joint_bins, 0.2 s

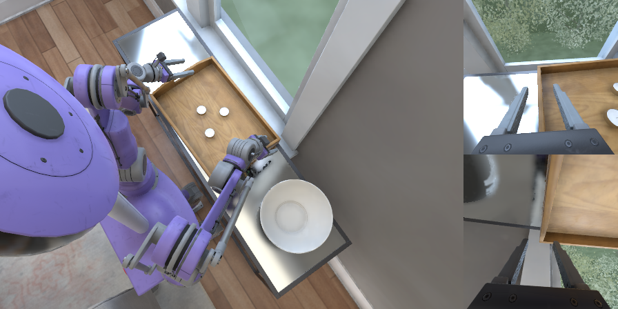R joints -29 4 134 -23 51 34, 415 -1 904, 60 3 -80, -6 100 0, 52. L joints 57 13 156 60 58 107, 324 444 908, 84 4 -54, 5 -100 0, 52. Torso joints 297. Camera 92 -206 1960, 17 23 -96, 83 -55 2

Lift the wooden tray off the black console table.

132 145 145 131 126 124 166 121 144 141 126 122 132 166 128
